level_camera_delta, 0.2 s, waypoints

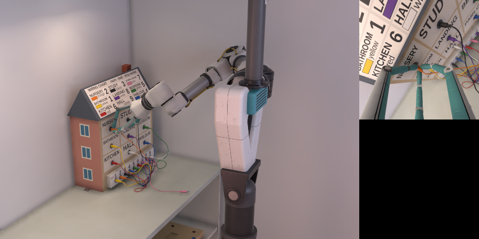R -272 743 2021, -68 64 36, 57 77 -29, 9, tips 0 -10 198, 10 6 199, -10 7 199. Base. Camera 1011, 0 33 94, 100 1 0

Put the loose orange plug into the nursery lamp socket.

R507503496505501511502t500499500i501501500m500500500 B500500500
